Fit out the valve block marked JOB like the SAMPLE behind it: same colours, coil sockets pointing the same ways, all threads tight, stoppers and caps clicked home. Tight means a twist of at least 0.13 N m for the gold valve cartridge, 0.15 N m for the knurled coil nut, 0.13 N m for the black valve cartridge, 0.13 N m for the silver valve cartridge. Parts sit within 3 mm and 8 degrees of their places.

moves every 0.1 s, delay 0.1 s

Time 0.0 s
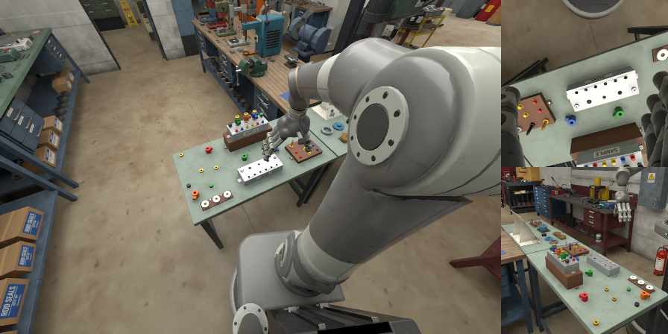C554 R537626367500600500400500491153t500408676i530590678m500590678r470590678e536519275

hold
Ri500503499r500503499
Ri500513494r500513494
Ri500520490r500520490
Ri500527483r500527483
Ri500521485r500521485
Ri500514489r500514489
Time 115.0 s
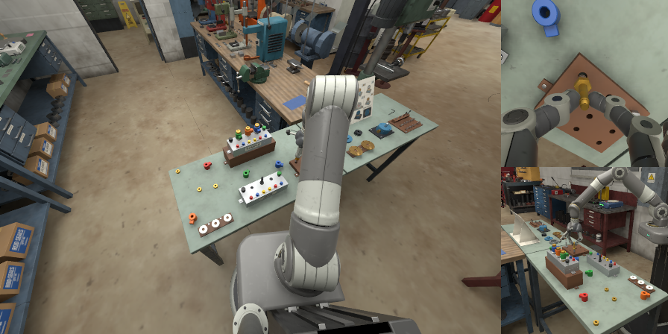C554 R572683413502600504542495591007t500483675i530612667m500514678r470613666e545552337

R475459482499459500500i500492505r500492505
R472472479499452500500i500492505r500492505
R470483479499449500500i500492504r500492504
R470490479499448500500
R469494479499448500500i500496502r500495502
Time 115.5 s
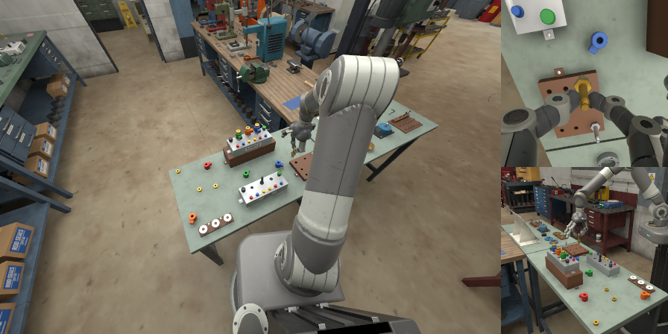C554 R558663404499600505466495594007t500483675i530600674m500514678r470600674e546537320

R469496479499449500500
R470496478499449500500
R470496478499449500500
R469496479499449500500
R469496479499449500500
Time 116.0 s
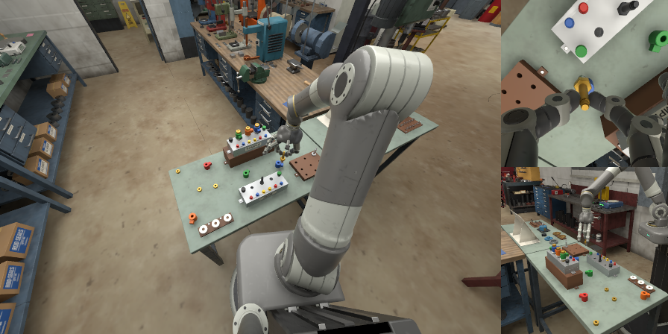C554 R541660392496600502403496522007t500483675i530596676m500514678r470596676e547532312

R469496479499449500500
R469496479499449501500
R470496479499449501500
R470496479500449500500
R469498478500450500500
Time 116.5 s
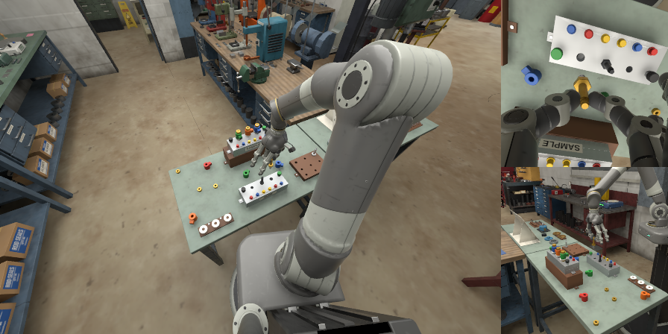C554 R524658380497600497428496430007t500483675i530596676m500514678r470596676e546529306

R470500479499452500500
R476503484499461500500
R483507488500471501500
R486508490500475501500
R486509489499476500500e512506510
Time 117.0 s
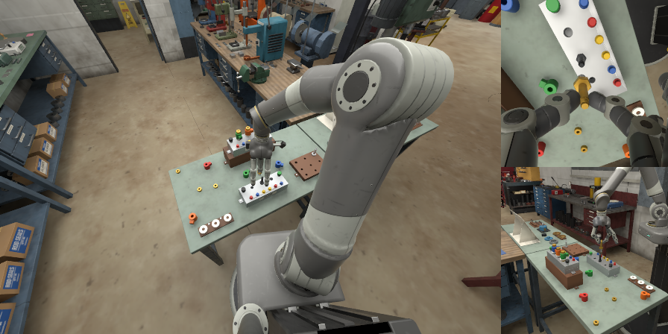C554 R510660370500600496501496400007t500483675i530596676m500514678r470596676e544528304

R484520489500475500500e522514522
R484533490500473501500e521521533
R488536492500480501500e518523535
R493531495500491500500e512521528
R498520497500497500500e505513517
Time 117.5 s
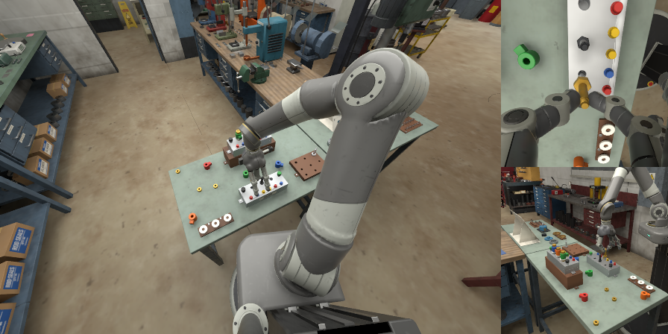C554 R502673364502600496546495411007t500483675i530596676m500514678r470596676e553536317

R499510499e501506507
R500504500
hold
hold
hold
